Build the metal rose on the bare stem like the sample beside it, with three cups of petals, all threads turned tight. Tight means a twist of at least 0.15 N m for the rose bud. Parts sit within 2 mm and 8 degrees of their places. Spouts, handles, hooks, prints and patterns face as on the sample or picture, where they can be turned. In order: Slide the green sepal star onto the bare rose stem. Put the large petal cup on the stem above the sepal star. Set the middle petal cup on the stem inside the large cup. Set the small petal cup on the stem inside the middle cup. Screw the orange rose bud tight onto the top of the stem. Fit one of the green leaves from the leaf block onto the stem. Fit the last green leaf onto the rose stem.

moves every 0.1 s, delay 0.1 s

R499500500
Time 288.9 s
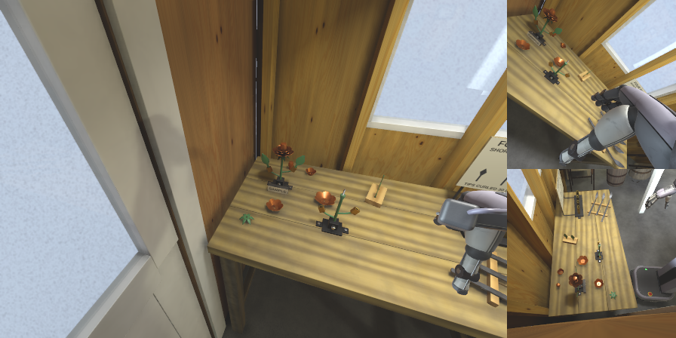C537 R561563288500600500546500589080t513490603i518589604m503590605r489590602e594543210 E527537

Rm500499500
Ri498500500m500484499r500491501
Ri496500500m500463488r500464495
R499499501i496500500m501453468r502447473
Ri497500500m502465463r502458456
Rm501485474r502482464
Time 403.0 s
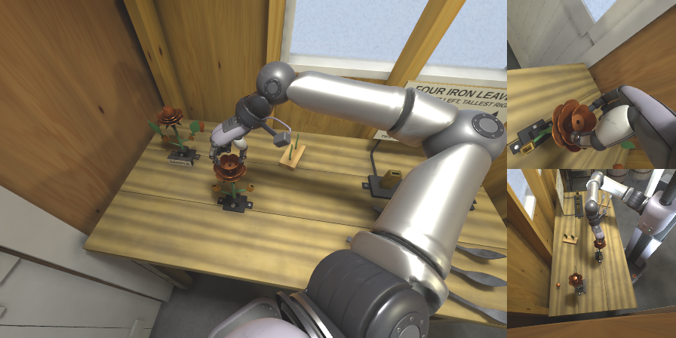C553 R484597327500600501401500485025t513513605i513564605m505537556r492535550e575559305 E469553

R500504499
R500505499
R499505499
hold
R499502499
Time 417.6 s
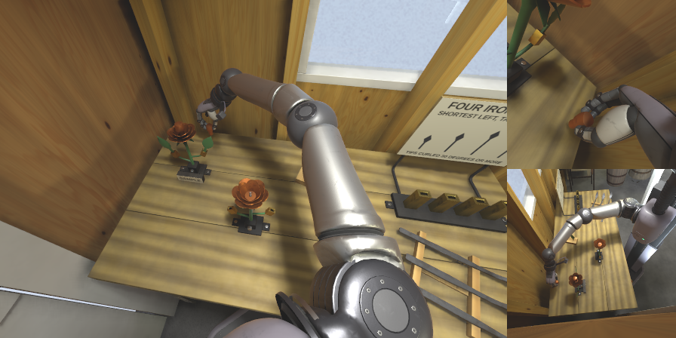C553 R461624389500600500406500534017t513523604i521553606m506553605r492535548e525569324 E469553

R529443469500484500500t503516495m499493497r500501499
R534449461500484500500t503518494i498489496
R537456454500484500500t503520493i497488496m499492497
R537463448500483500500t503521493i497487496m500491497
R535468443500483500500
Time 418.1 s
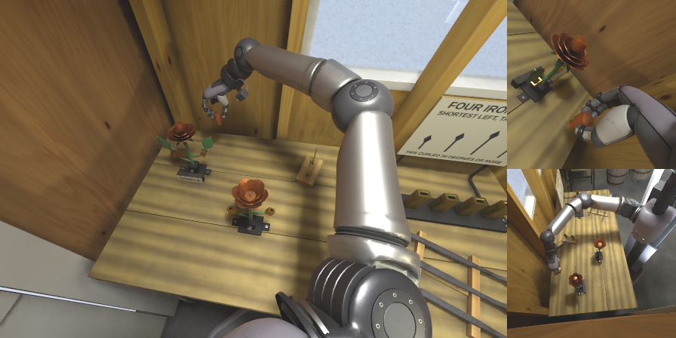C553 R473604377500600500401500514017t513523604i520553606m505553605r492536547e542557321 E469553

R529471438500483500500e553496479
R522472434500483500500
R514474431499482500500t502519494i498488496m500493497
R510477430499482500500
R510481429499482500500t501518494
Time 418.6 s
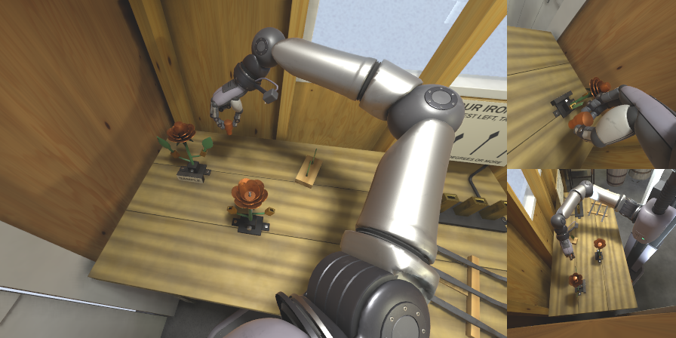C553 R482593353500600501400500491017t514523604i520553606m505552605r492536547e562554313 E469553

R512485430500482500500i499489496m500494497
R515490435500483500500t501517494
R516494443500485499500
R514497456499490499500t502519494m499493497
R510499469499494499500t502520493i497488496m499492497
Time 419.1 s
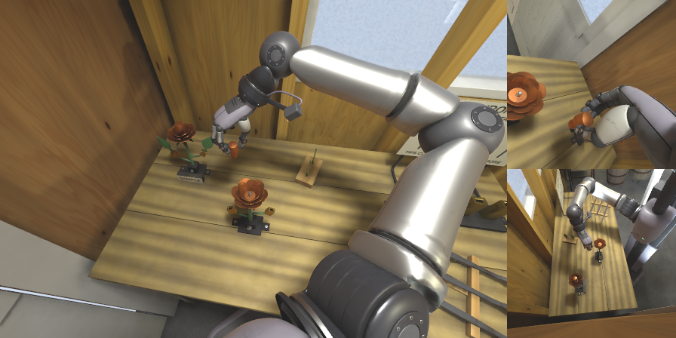C553 R487588331499600501404500471017t513523604i521553606m505553605r492536547e573557306 E469553

R506499482t502521493
hold
hold
R500500498
hold
hold
